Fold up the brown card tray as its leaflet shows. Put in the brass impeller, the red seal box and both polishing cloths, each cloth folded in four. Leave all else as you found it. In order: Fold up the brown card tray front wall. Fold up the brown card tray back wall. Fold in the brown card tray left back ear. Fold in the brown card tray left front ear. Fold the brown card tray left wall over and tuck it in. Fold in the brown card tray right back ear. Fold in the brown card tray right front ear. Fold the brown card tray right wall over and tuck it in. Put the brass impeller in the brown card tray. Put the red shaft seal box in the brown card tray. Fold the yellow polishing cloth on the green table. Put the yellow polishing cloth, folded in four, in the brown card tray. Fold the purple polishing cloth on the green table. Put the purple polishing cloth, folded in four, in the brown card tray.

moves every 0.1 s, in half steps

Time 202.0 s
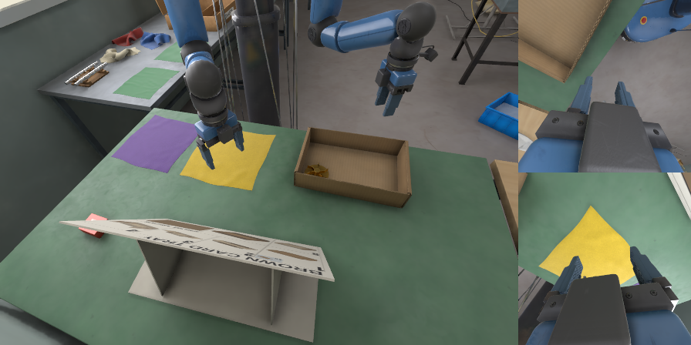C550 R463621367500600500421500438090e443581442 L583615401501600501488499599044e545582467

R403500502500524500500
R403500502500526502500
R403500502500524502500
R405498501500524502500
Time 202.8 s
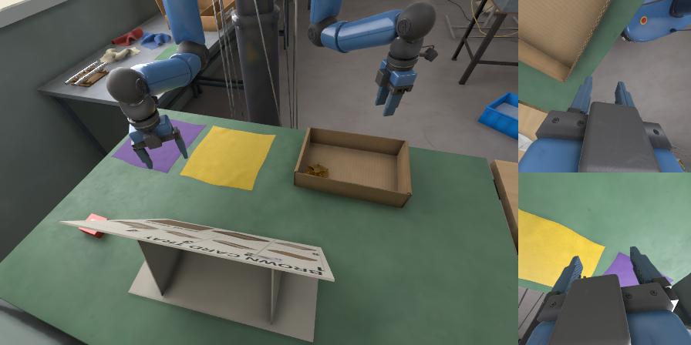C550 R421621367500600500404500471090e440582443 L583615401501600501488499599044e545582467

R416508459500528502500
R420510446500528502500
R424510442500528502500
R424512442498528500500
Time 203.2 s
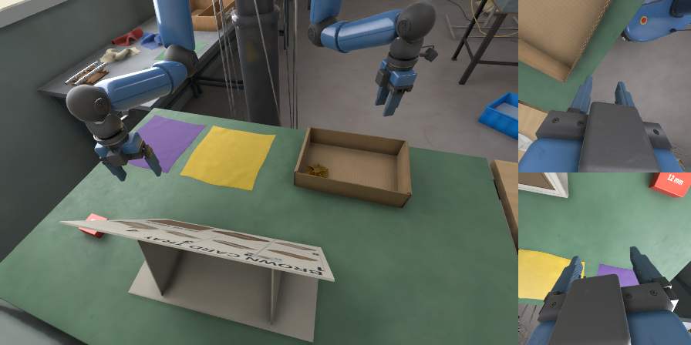C550 R404624355500600500400500492090e434579430 L583615401501600501488499599044e545582467

R424512442498528500500
R424510442500528502500
R424510442500528502500
R424510442498528500500
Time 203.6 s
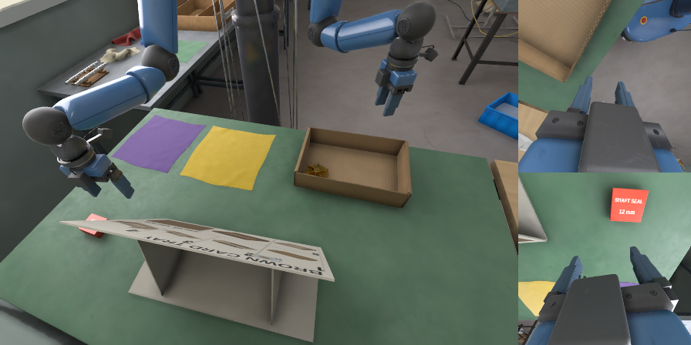C550 R387627343500600500401500514090e424574415 L583615401501600501488499599044e545582467

R426512441498528500500
R434522442500526502500
R446534444500522502500
R465550457498516500500
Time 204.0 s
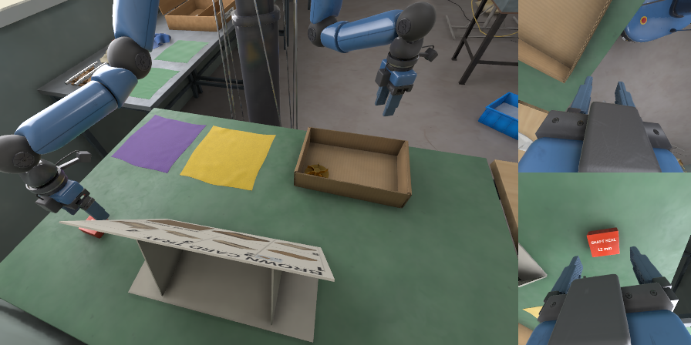C550 R374633330500600500405500532090e414562400 L583615401501600501488499599044e545582467

R484558474498508500500
R496554490
R501542496
R502522500
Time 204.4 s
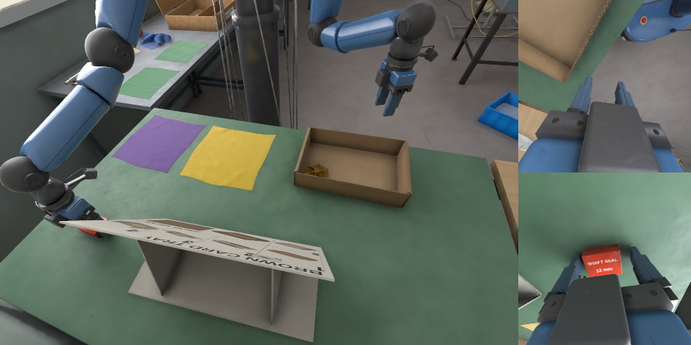C550 R372643328500600500406500534090e409554392 L583615401501600501488499599044e545582467

hold
R500500500
R500500500500502500497
hold
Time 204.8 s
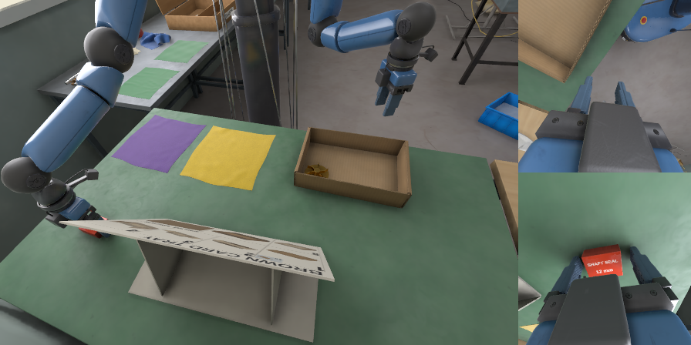C550 R372644328500600500406500535090e409554392 L583615401501600501488499599044e545582467

hold
hold
R500500500500500500497
hold
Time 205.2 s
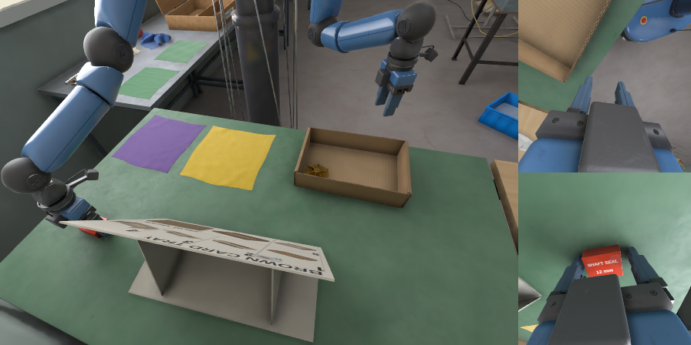C550 R372644328500600500406500535084e409554392 L583615401501600501488499599044e545582467

R500498500500500500497
hold
R500500500500500500497
hold
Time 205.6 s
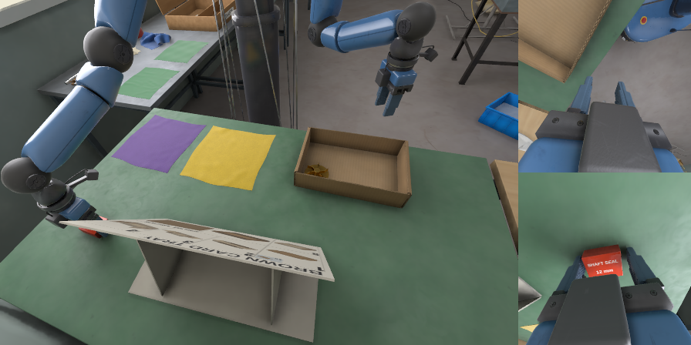C550 R372644328500600500406500535078e409554392 L583615401501600501488499599044e545582467

R500498500500500500497
hold
R500500502500500500497
hold
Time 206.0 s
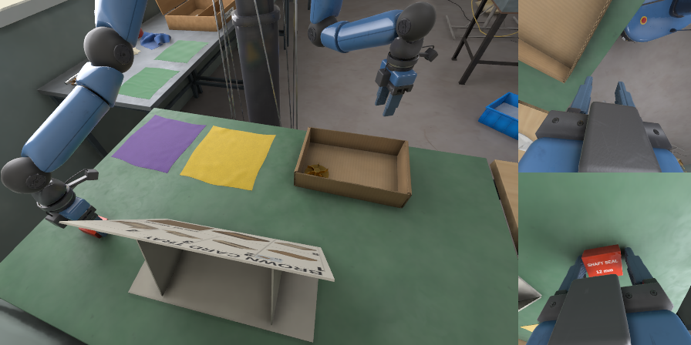C550 R372644328500600500406500535072e409554392 L583615401501600501488499599044e545582467

R500500500500500500497
hold
R500498500500500500497
hold
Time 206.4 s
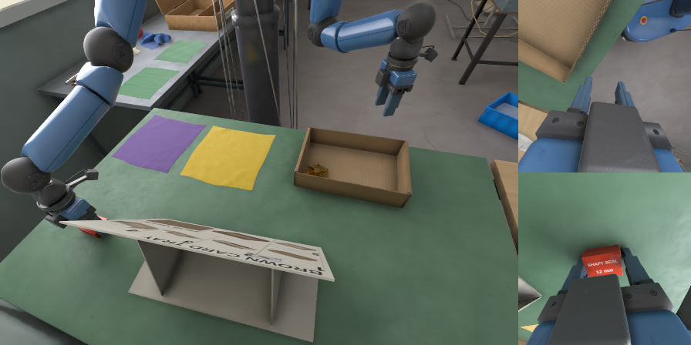C550 R372644328500600500406500535066e409554392 L583615401501600501488499599044e545582467

R500500500500500500497
hold
R500498500500500500497
hold
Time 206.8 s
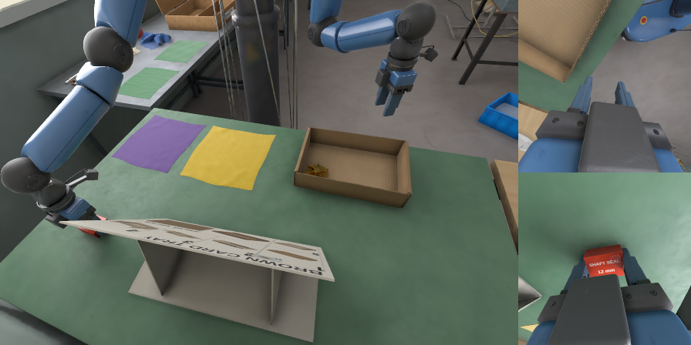C550 R372644328500600500406500535060e409554392 L583615401501600501488499599044e545582467

R500500500500500500497
hold
hold
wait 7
R502498502
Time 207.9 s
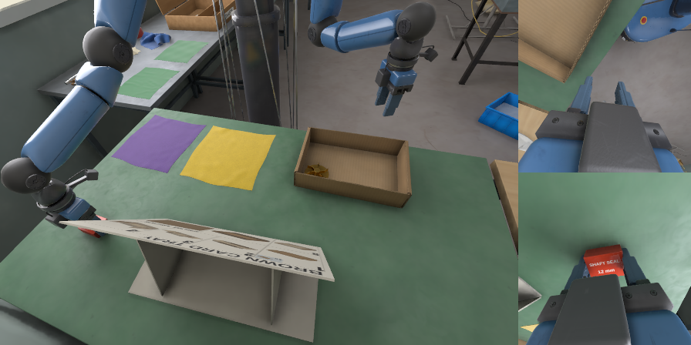C550 R372644328500600500406500535059e409553392 L583615401501600501488499599044e545582467

R503498504
hold
hold
R500496500
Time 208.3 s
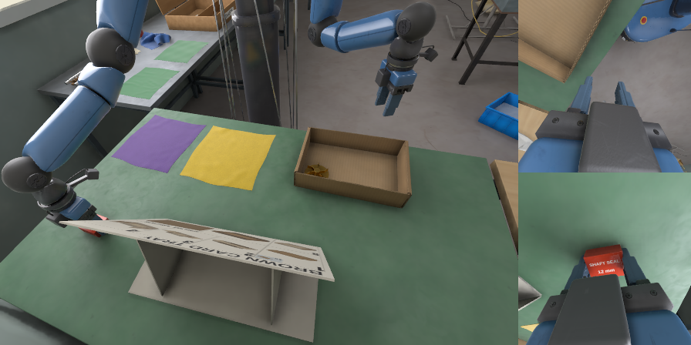C550 R373644328500600500406500535059e409554393 L583615401501600501488499599044e545582467

R502482502
R505462507
R508444513
R515436520
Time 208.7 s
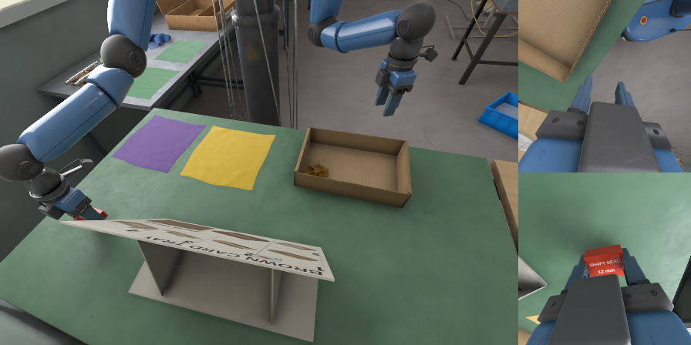C550 R374634330500600500406500535059e412560398 L583615401501600501488499599044e545582467

R536448537500498500500
R559468551
R570480559
R575484563500498500500
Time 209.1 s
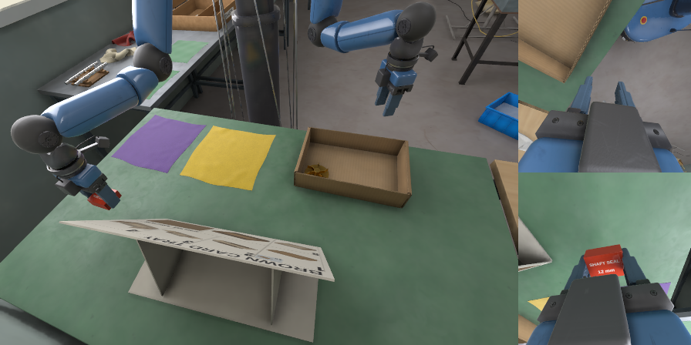C550 R387627341499600499406500534059e421571411 L583615401501600501488499599044e545582467

R577488564
R577488564
R575486563
R575488563502498498500
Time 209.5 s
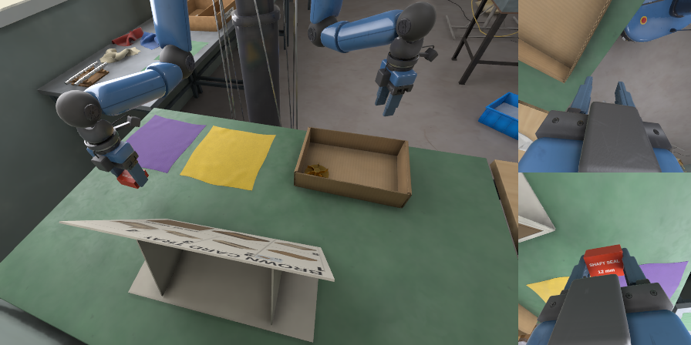C550 R403624355499600499406500533059e432578427 L583615401501600501488499599044e545582467

R575488563
R577488560502498500500
R583490551
R589494538
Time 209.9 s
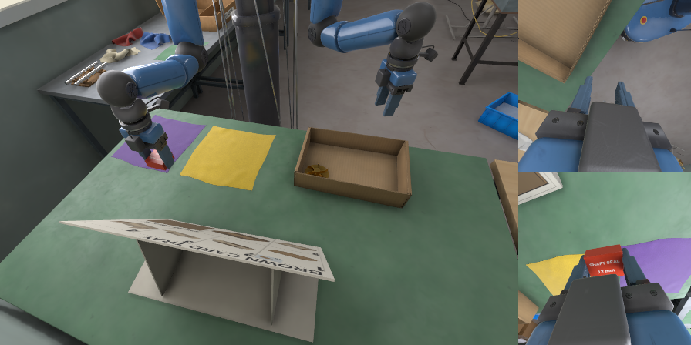C550 R420622367499600500405499532059e439581441 L583615401501600501488499599044e545582467

R593498525
R596500517
R597500512
R597500513
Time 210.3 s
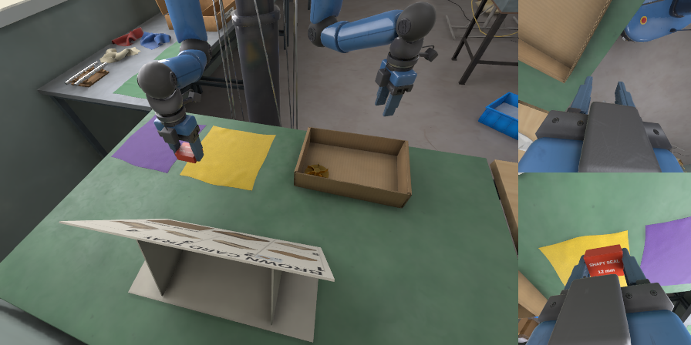C550 R441621371499600500405499532059e441582449 L583615401501600501488499599044e545582467

R598500514
R600500514
R599500512
R599500512
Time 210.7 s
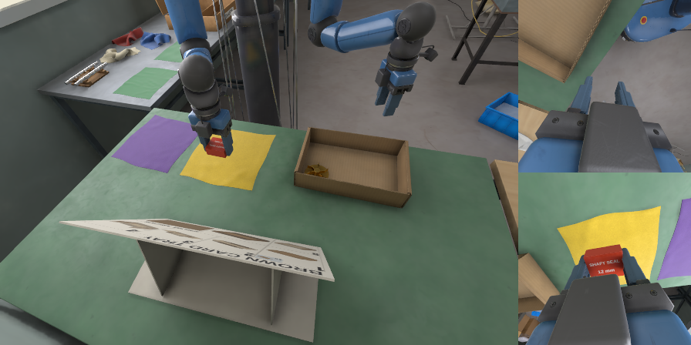C550 R462621375499600500405499532059e441582450 L583615401501600501488499599044e545582467

R599500512500500498500
R600502514
R600502514
R601500512
